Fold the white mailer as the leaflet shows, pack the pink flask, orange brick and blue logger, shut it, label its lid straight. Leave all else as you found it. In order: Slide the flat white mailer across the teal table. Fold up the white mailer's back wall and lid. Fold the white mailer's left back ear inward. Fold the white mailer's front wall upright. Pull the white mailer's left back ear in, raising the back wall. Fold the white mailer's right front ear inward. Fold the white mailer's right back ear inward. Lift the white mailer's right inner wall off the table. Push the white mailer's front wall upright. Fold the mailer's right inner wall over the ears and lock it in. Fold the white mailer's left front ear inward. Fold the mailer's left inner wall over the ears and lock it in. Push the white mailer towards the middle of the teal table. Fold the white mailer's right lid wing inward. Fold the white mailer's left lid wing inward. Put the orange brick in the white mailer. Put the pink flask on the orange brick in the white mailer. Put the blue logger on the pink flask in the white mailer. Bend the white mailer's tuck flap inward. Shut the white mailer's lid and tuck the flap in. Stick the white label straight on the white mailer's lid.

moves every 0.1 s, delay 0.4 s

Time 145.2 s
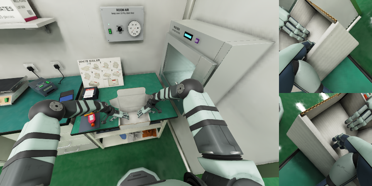C546 R516669349523597503404523483081t513469589i518610590m504602596r490611588e550561313 L460669339488599498403487481081t513531589i518390590m503389590r489389588e422567292

hold
hold
hold
R501500498 L500499498
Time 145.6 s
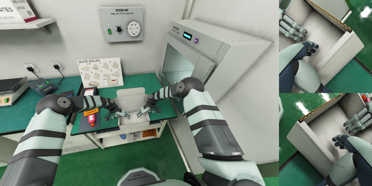C546 R515667349524597503404524484081t513469589i518610590m503609592r490611588e548560313 L460667340476597496404475483081t513531589i518390590m503389590r489389588e428563294

R501500498 L500499497
hold
hold
L500500499
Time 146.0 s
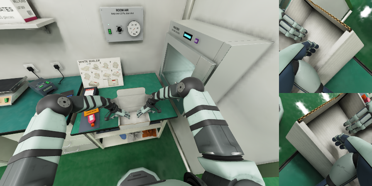C546 R515667349524597503404524484081t513469589i518610590m504610591r490611588e549560313 L460667340476597496405475483081t513531589i518390590m503389590r489389588e428563294

hold
R502501498500501502500
R503503497500501505500
R505506496499502510500
R506509496498502513500
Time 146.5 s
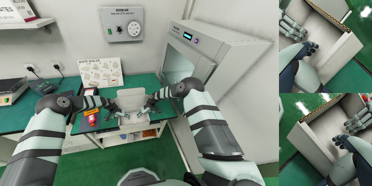C546 R515667348524597503404524484081t513469589i518610590m504610591r490611588e549560313 L460667340476597496405475483081t513531589i518390590m503389590r489389588e428563294

R507510497498502512500
R507511497499502510500
R505510498499501507500
R504511498
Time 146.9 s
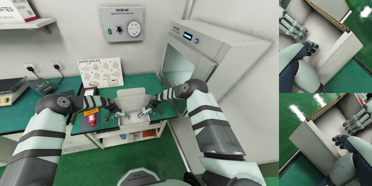C546 R516669347514599501402514486081t513469589i518610590m504610591r490611588e554562314 L460667340476597496404476483081t513531589i518390590m503389590r489389588e428563294

R505514498500501501500
R505517498
R506519498
R507520498498500498500
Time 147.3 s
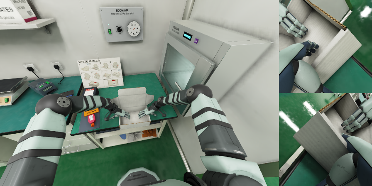C546 R518673347500600500401500487081t513469589i518610590m504610591r490611588e562569314 L460667340476597496404475483081t513531589i518390590m503389590r489389588e428563294

hold
R506518497
R505514497
R504510497
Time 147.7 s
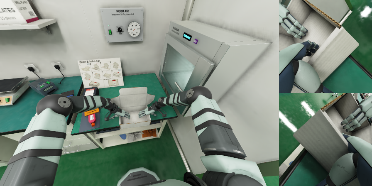C546 R518674349498600501401498488081t513469589i518610590m504610591r490611588e563572316 L460667341476597496404476483081t513531589i518390590m503389590r489389588e429564296

R502504497498500497500
R500499497499500495500e497494500
R496493498500499492500
R494489500501499489500
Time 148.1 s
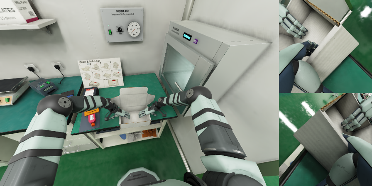C546 R518673349499600501401499488081t513469589i518610590m504610591r490611588e563572315 L460667341476597496404476483081t513531589i518390590m503389590r489389588e429564296

R492486501502498486500
R493486500502498485500
R495491500501499490500
R498497500501499496500
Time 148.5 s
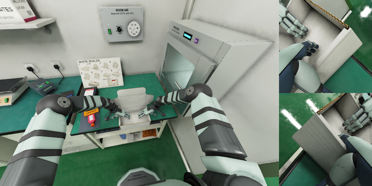C546 R517671347507600500401507487081t513469589i518610590m504610591r490611588e560568314 L460667340476597496405475483081t513531589i518390590m503389590r489389588e428563294

hold
R501499499500500500500
hold
R500499499500503500500 L500499498500498500500
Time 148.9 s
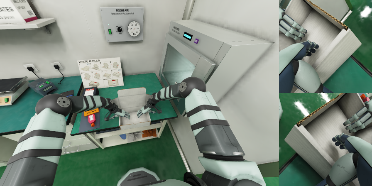C546 R516667348524597503404524485081t513469589i518610590m504610591r490611588e551560314 L460667340476597496404476483081t513531589i518390590m503389590r489389588e429563294

R500499498500506499500 L500499498500495501500
R500499497500510498500 L501500498499490501500
R500500497499513498500 L503500498499486501500
R500500497500516498500 L502499497499484502500
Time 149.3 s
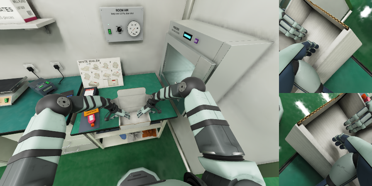C546 R515667348524597503404524485081t513469589i518610590m504610591r490611588e550560313 L460667340476597496405475483081t513531589i518390590m503389590r489389588e428563294

R501500496500517498500 L502499497499482502500
R501499497500517498500 L502499496499482502500
R501499497499518497500 L502500496499482502500
R500499497499518497500 L502500497499482503500
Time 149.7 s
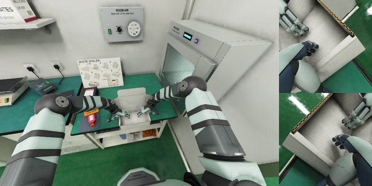C546 R516667348527596498404527501081t513469589i518610590m504610591r490611588e550559313 L461667339475596490409473468081t513531589i518390590m503389590r489389588e428563294

R500500497500518498500 L502500497498482503500
R501500496500518498500 L502499497498482502500
R501499497500518498500 L502499497499482502500
R500499498499517498500 L501499498500483501500e500504501
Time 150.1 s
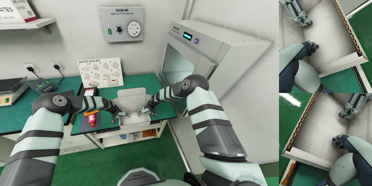C546 R516667346529595490409531526081t513469589i518610590m504610591r490611588e551557313 L462667338476595482422470445081t513531589i518390590m503389590r489389588e427561293

R499499499499517499500 L500500499500483501500
R495500501500515499500 L497500502500485500500
R492500504500512499500 L493500505500488500500
R486500508500507500500 L487499508500492500500
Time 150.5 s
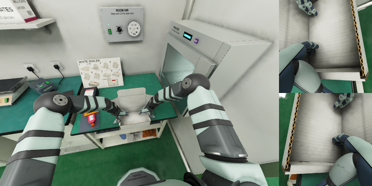C546 R516667345528594482420534549081t513469589i518610590m504610591r490611588e551555312 L463667337478594474440466427081t513531589i518390590m503389590r489389588e429561293

R481499511500504500500t499500500 L482499510500496500500
R478499513 L478500512500498500500
R476499514t500500499 L476500512
R476500513501499500500 L476499512
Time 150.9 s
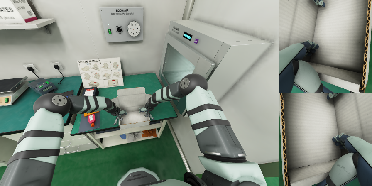C546 R514667347525594475432535564081t513469589i518610590m504610591r490611588e549556313 L461667339484594470457466417081t513531589i518390590m503389590r489389588e428562294

R478500512 L478499511
R487499507 L486499506
hold
R501499499
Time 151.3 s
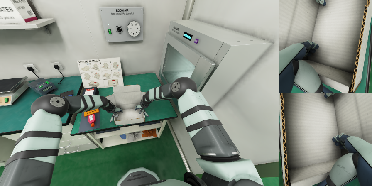C546 R504667353525594475433535566081t512469589i518610590m504610591r490611588e542560313 L452667344485594469459466416081t513531589i518390590m503389590r489389588e425563293

Rt500500501
hold
hold
hold
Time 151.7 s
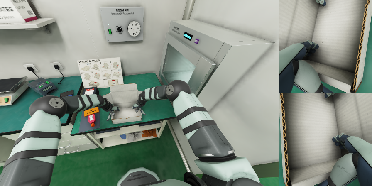C546 R499668355525594476433535565081t513469588i518610590m504610591r490611588e537563312 L447667346485594469459466416081t513531589i518390590m503389590r489389588e424564293

B501500500
B503501500
B505501500
L500500500 B506502500
B507502500
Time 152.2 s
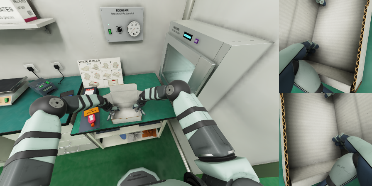C546 R499667355525594476433535565081t512469589i518610590m504610591r490611588e537563312 L447667346485594469459466416081t513531589i518390590m503389590r489389588e424564293

Rt499500500r499500500 B508502500
B509502500
B510502500
B510503500
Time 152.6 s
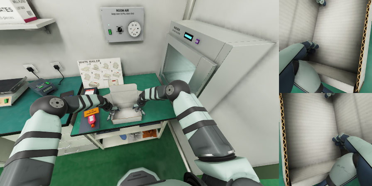C546 R499668356525594476433535565081t512469589i518610590m504610591r490611588e537563312 L447667347485594469459466416081t513531589i518390590m503389590r489389588e424564292

Rt500500499 B510503500
Rr498501499 B510502500
Rt501500499 B510502500
Rt502500500 B509502500
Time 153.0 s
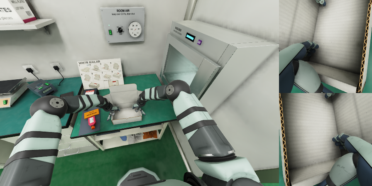C546 R499667356525594476433535565081t511469589i518610590m504610591r490610588e537563312 L447667347485594469459466416081t513531589i518390590m503389590r489389588e424564292

Rt503500500 B507502500
B506502500
B505502500
B504501500
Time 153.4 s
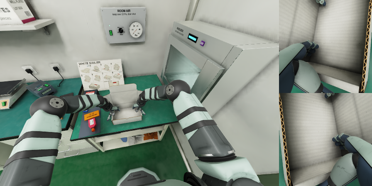C546 R499667355525594476433535565081t511469588i518610590m504610591r489611588e537563312 L447667347485594469459466416081t513531589i518390590m503389590r489389588e424564292

Rt501500500 B503500500
Rr500501500
hold
Rt499500501 B502501500
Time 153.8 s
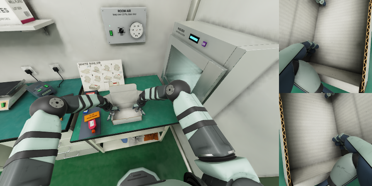C546 R499667355525594476433535565081t513469588i518610590m504610591r489611588e537563312 L447667347485594469459466416081t513531589i518390590m503389590r489389588e424564292

B504501500
B506502500
Rr501499500 B507502500
Rt499500500 B508502499
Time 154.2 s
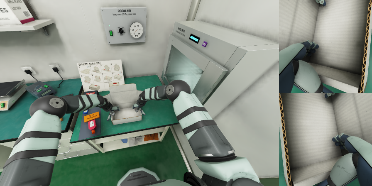C546 R499667355525594476433535565081t514469588i518610590m504610591r489612587e537563312 L447667347485594469459466416081t513531589i518390590m503389590r489389588e424564292

B509502500
B510502500
Rt499500500r499501499 B510502500
Rt500500499 B510503500
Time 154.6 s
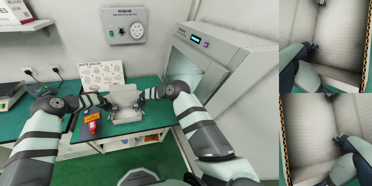C546 R499667356525594476433535565081t513469589i518610590m504610591r490611588e537563312 L447667347485594469459466416081t513531589i518390590m503389590r489389588e424564292

Rt499500500 B509503500
B509502500
Rt501500500 B508502500
Rt501500500 B508502500
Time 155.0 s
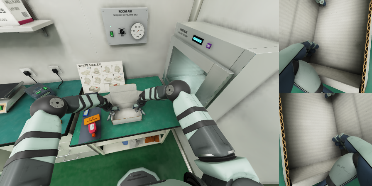C546 R499668355525594476433535565081t511469589i518610590m504610591r490610588e537563312 L447667347485594469459466416081t513531589i518390590m503389590r489389588e424564292

Rt500501500r500501500 B507502500
Rt501500500 B505501500
B503501500
hold
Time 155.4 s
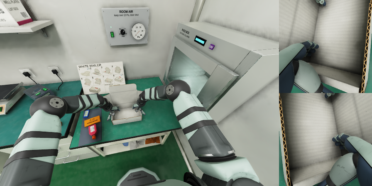C546 R499667355525594476433535565081t511469589i518610590m504610591r490611588e537563312 L447667347485594469459466416081t513531589i518390590m503389590r489389588e424564292

B501500500
B502500500
B505501500
B507502500
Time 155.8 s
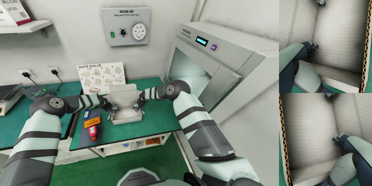C546 R499667355525594476433535565081t512469589i518610590m504610591r490611588e537563312 L447667346485594469459466416081t513531589i518390590m503389590r489389588e424564292

B508502500
B509502500
B509502500
Rr499500500 B509502500
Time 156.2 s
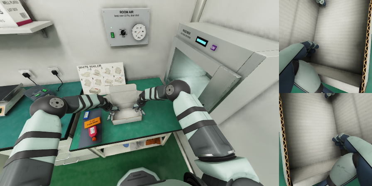C546 R499667356525594476433535565081t513469589i518610590m504610591r490611588e537563313 L447667347485594469459466415081t513531589i518390590m503389590r489389588e424564293

B508502500
B506502500
B504501500
Rr500500499
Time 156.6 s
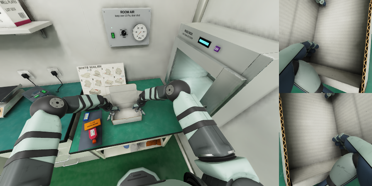C546 R499668355525594476433535565081t513469589i518610590m504610591r490611588e537563312 L447667347485594469459466416081t513531589i518390590m503389590r489389588e424564292

hold
hold
R501499499500497500500 L500499499500503500500
R501499499500494500500 L500500499500506500500
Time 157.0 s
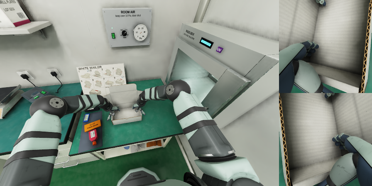C546 R499667355525594476433535565081t513469589i518610590m504610591r489611588e537563312 L447667346485594469459466416081t513531589i518390590m503389590r489389588e424564292

R501499498500489500500 L500500498500510500500
R502497498500485501500 L501499498500514500500
R504489495501485502500 L502498498500515501500
R509480492502486504500 L503499497499515501500
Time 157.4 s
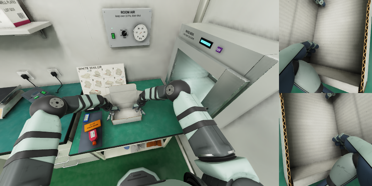C546 R499667356526594477431535563081t513469589i518610590m504610591r489611587e537563313 L446667347484594470457466417081t513531589i518390590m503389590r489389588e424564293

R517470490504487507500 L502502496498512502500
R525464491505489509500 L501504495498508502500
R532465498505490511500 L500506495499504501500
R538471506504491511500 L499508495m501500501
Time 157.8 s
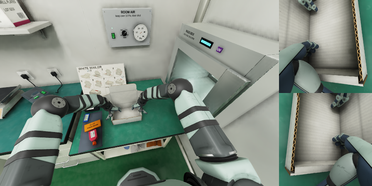C546 R501665354528594483419533548081t513469589i518610590m504610591r489611587e539561312 L447667346478594473441465427081t513531589i518390590m503389590r489389588e425564293

R540477516503492510500 L499509496499501500500
R539481525502494508500 L499508496
R538484530502495507500 Lm503501503
R535487533501495506500
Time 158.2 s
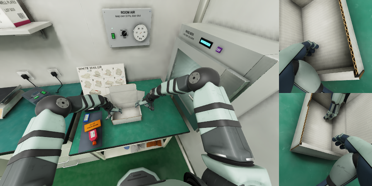C546 R512650354516599494408517536081t513469589i518610590m504610591r489611587e553548310 L447668346474593475434463434081t513531589i518390590m502389589r489389588e427565294

R523490536501496505500 L499507496m503501503
R509493536501498503500 Lm503501503
R493496528 Lm503500503
R481498517 Lm503500503
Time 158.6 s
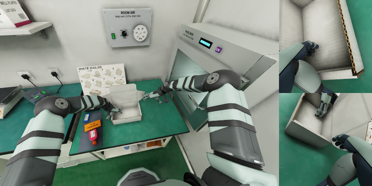C546 R528643365504600498404504527081t513469589i518610590m504610591r489611587e569549309 L446669346475594477433466434081t512531589i518390590m502389589r489389588e425565294

R480499498500501500500 Lm503500503
R486500480500503500500
R491500468501504500500
R492500464501504500500e511473489
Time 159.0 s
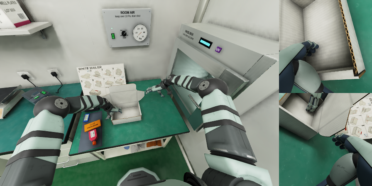C546 R531640377500600499403501524081t513469589i518610590m504610591r489611587e568560312 L446669347475594477433466434081t512531589i518390590m503390590r489389588e425565294

R485500465500505500500 Lm502499503
R477500470500506500500i501502499 L499508494
R470499476500508500500 Lm502498502
R467498482500509500500i503503498
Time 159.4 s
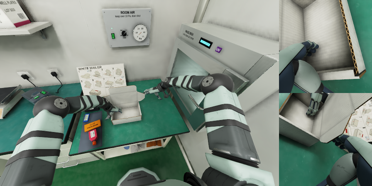C546 R524641370500600499404500529081t513469589i517609590m504610591r489611587e567554310 L446668347475594477433466433081t513531589i518390590m503390591r489389588e425565294

R472498489500508500500i503504498
R481499493500506500500i504504497 Lm502499501
R497500493499502499500 L499506494496500502500
R510501490499499498500 L499503493497500501500
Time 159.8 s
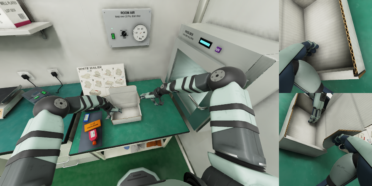C546 R515641358500600500408500539081t513469589i516608591m504610591r489611587e568545307 L446668347475594477433466433081t513531589i518390590m503390592r489389588e425565294

R515502483497499495500 L499493492500501499500
R511501476495502492500 L499481490503501496500
R499501473494505488500i500501500 L496470490506500493500m500501500
R487502474493507486500i499499501 L491467488508501492500m498501499
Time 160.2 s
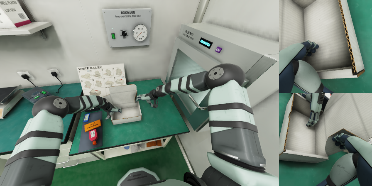C546 R511640355501600499411502546081t513469589i519611589m504610591r489611587e565543307 L446668346476594477433467433081t513531589i518390590m503388591r489389588e425565294

R475504481491508485500i498498501 L483470489507502492500
R468505488490508485500 L476476490505503494500m499500499
R463507493490507485500 L471480491503504496500e472493479
R464506495491506486500r500500501 L472482492503504497500e476495480
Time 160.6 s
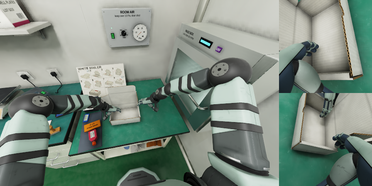C546 R513641344514599491414517549081t513469589i519612588m503610591r489611587e562537303 L445660342483597484431477432081t513531589i518390590m505389592r489389588e417558289

R477503496494504492500 L483489494502503498500
R492500497498502497500 L495495497
hold
hold
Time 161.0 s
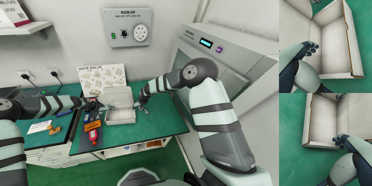C546 R501644340534591475427542554081t513469589i518610589m504610591r489611587e542537304 L436650339491599492426488434081t512531589i518390590m503389591r489389588e405551279

Rr500500499
hold
L499500499
R500500500 L499499499
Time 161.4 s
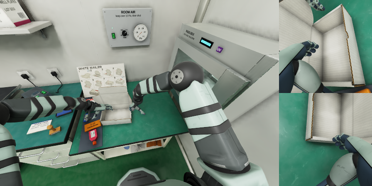C546 R497644339538588470431548554081t513469589i518610589m504610591r489611588e534539304 L433648338492599493424489435081t512531589i518390590m503389591r489389588e401549276

L500499499
hold
hold
R501499499
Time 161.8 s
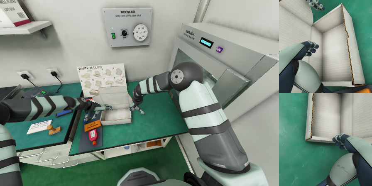C546 R497644339538588471431548554081t513469589i518610589m504610591r489611587e534539304 L433648338492599493424489435081t512531589i518390590m503389591r489389588e401550276

R500499495500501501500
R499499489501503502500
R492499483502504503500
R482500480503505503500
R474505484503505503500
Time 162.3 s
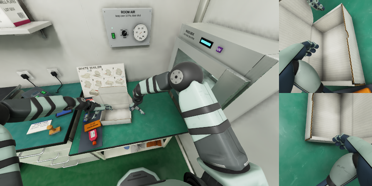C546 R497644339538588471431548554081t513469589i518610589m504610591r489611587e534540304 L432648338492599493424489435081t512531589i518390590m503389591r489389588e401550276

R469513495
R473524506501501501500
R484535514
R496538516
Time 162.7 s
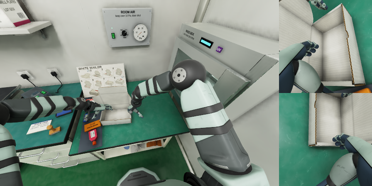C546 R492644333533590471432544559081t513469589i518610589m504610591r489611587e533538303 L432648338492599493424489435081t512531589i518390590m503389591r489389588e401550276

R505534513
R512524509
R517514506
R520505504500498500500
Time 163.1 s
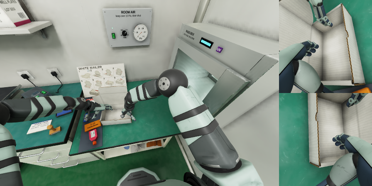C546 R482654335531591472433542562081t513469589i518610589m504610591r489611587e525548305 L433648338492599493424489435081t512531589i518390590m503389591r489389588e402550276

R524501504500497500500e516502507
R527500505500497500500
R527500506500498501500
R527499506500498501500
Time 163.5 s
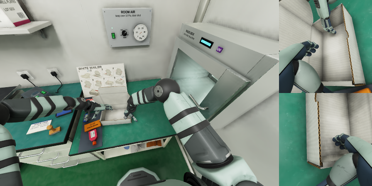C546 R484665339531591472433542562081t513469589i518610589m504610591r489611587e525557308 L433648338492599493424489435081t512531589i518390590m503389591r489389588e401549276

R526499506500497500500
R521499504
R516499502500498500500r500500501
R505498500499498499500
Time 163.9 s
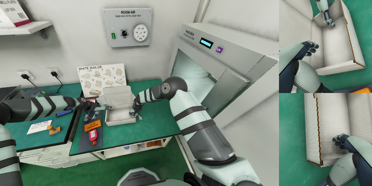C546 R496666342531591473430541559081t513469589i518610589m504610591r489611587e532556310 L433648338492599493424489435081t512531589i518390590m503389591r489389588e401550276

R491497498498499496500
R475495497496499493500
R461493495493498491500
R463493494494498492500
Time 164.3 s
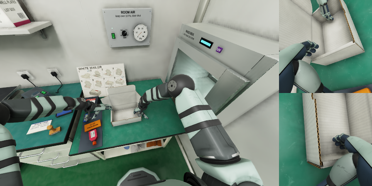C546 R504666344532591474428541556081t513469589i518610589m504610591r489611587e538555311 L432648338492599493424489435081t512531589i518390590m503389591r489389588e401550276

R480495495497499496500
hold
hold
hold
